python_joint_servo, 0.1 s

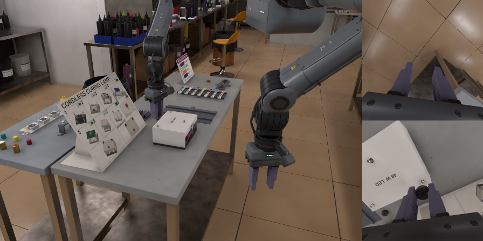R joints 85 7 -128 82 -51 0 -152, 459 -59 144, 0 0 -100, 67 74 0, 24. L joints 75 98 -123 120 -46 -19 13, 199 477 167, 0 0 -100, 100 0 0, 40. Torso joints 614. Base. Camera 503 1125 693, -11 -89 -44, -99 12 0
right.servo_j([1.486, 0.128, -2.236, 1.430, -0.890, 0.005, -2.644])
right.gripper.move(0.024)
left.servo_j([1.314, 1.708, -2.147, 2.088, -0.797, -0.338, 0.225])
left.gripper.move(0.040)
torso.move(0.614)
base.move(0.000, 0.000, 0.000)

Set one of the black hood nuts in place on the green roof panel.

right.servo_j([1.460, 0.117, -2.246, 1.403, -0.875, 0.000, -2.652])
right.gripper.move(0.017)
left.servo_j([1.313, 1.710, -2.147, 2.089, -0.797, -0.338, 0.225])
